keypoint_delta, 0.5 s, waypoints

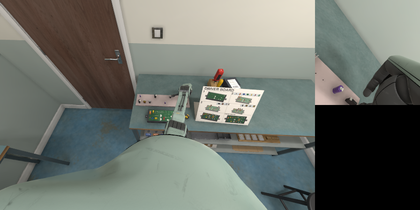R 259 870 664, 34 94 3, 11 -7 99, 6, tips 19 38 149, 21 74 151, 8 52 90, -13 48 79. Base. Camera 936, 0 84 54, 100 0 0

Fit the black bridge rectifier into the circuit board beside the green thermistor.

R499531499501500505500501497t500501500i500499500m500500500r500500500 B500500500
